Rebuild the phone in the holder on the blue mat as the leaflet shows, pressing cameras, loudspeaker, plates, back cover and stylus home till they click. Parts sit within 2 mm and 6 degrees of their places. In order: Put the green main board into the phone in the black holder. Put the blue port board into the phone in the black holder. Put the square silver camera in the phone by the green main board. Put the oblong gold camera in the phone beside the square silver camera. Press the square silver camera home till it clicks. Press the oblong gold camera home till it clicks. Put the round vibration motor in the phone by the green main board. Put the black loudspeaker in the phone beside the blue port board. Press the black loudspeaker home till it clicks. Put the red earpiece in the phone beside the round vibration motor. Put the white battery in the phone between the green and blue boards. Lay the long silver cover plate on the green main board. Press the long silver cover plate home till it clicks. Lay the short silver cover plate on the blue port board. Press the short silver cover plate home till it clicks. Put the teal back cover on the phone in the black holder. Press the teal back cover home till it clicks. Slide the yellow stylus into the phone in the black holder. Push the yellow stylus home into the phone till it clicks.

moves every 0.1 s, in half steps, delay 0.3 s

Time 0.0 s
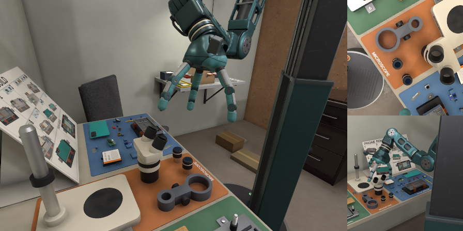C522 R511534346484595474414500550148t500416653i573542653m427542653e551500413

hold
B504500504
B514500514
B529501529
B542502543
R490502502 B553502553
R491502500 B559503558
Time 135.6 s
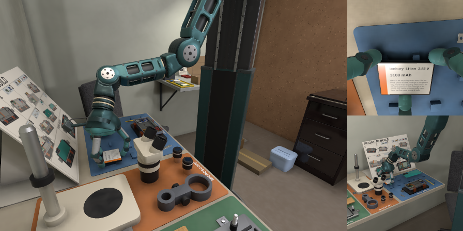C522 R448583368500600501510499599069t500459652i536521652m461522652e508507411

R523464561500498500500i490496498
R530466575i490496498
R534476581501496498500i490496498
R537488584501496498500i490496498
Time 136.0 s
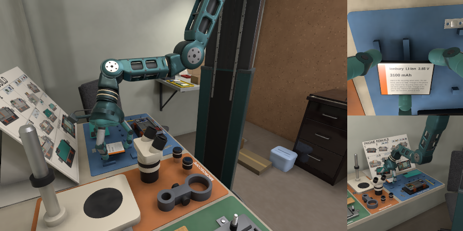C522 R450578374499600500509500600069t500459652i536521652m461522652e512509414

R536496586501496498500i490496498
R536500586501496498500i490497498
R534500585i490497498
R531500579500498500500i489497498
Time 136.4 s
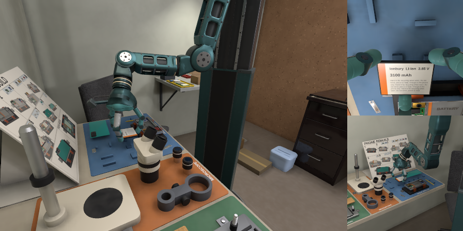C522 R458574392500600500507500600069t500459652i536521652m461522652e522512421

R527500567502496501500i489497498
R521500551i489497498
R513500534i489497498
R507500518501500498500i489498498
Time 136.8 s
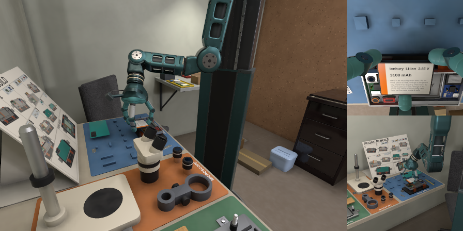C522 R465574411499600499504501600068t500459652i536521652m461522652e532514425

Ri489498498
Ri489498498
R500500500i489498498
Ri489498498
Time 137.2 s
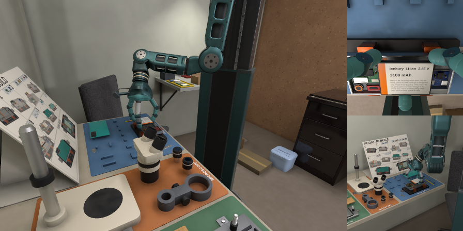C522 R468574416500600500503500600068t500459652i536521652m461522652e534514425

R502502501t500506499i489498498
R504504502500498500500i489498498
R503504503i489498498
R501504503i489499498
Ri489499498
